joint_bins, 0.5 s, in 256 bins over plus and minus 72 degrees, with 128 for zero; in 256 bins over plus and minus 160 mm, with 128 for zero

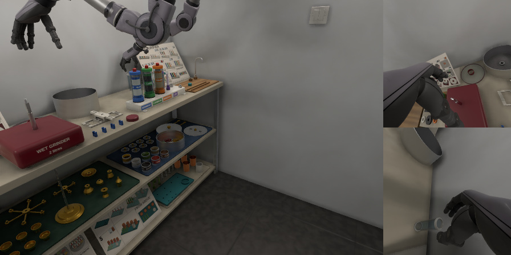R joints 20 18 60 34 -41 -57, 588 -436 965, 21 -30 -93, 85 53 2, 45, tips 15 17 124, 23 77 125, 5 77 125, -11 40 66, -27 38 59. L joints 19 3 107 3 -89 1, 554 285 1184, 0 0 -100, -100 0 0, 96, tips 15 12 123, 26 -105 124, 5 -106 125, -16 -106 122, -40 -102 103. Torso joints 716. Base. Camera -79 1014 1252, 17 -89 -42, -98 -17 -3

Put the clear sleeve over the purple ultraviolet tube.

134 128 117 132 130 118 120 128 128 128 128 128 128 128 128 128 128 128 128 128 128 128 128 128 128 128 128 128 255 128 128 128 128 128 128 128 128 128 128 128 128 128 128 128 128 128 128 128
